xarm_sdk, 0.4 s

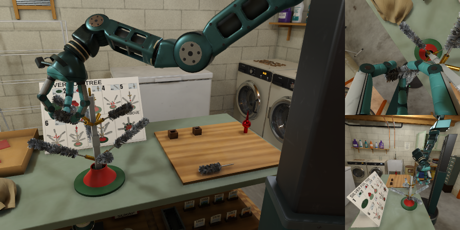R 117 594 285, -18 17 -97, 71 -66 -24, 34, tips 0 -24 150, 19 11 150, -27 15 152. Base. Camera -461 260 526, 93 8 -37, 8 -100 1
arm.set_servo_cartesian([117.2, 594.1, 284.8, -165.9, -0.2, 47.3])
arm.set_gripper_position(198)
arm.move_thumb(0.0, -24.3, 150.4)
arm.move_index(18.8, 10.8, 150.1)
arm.move_middle(-26.6, 15.3, 151.8)
base.move(0.0, 0.0, 0.0)

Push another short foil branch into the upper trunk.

arm.set_servo_cartesian([128.8, 591.9, 278.4, -165.9, -0.2, 47.3])
arm.set_gripper_position(112)
arm.move_thumb(-1.0, -17.2, 147.4)
arm.move_index(9.6, 15.7, 147.6)
arm.move_middle(-6.6, -1.6, 141.1)
base.move(-0.1, 0.0, 0.0)
